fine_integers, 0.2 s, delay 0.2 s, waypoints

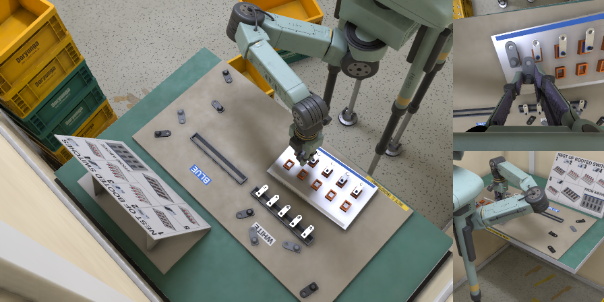R 557 54 92, 1 0 -100, 16 99 0, 22. Base. Camera 1084 375 1376, -27 -35 -90, -68 73 -8
55734,5358,9155,2518,31258,-70,2221,0,0,0

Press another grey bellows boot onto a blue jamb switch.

52993,7725,7955,-508,31402,-78,1242,1,0,0
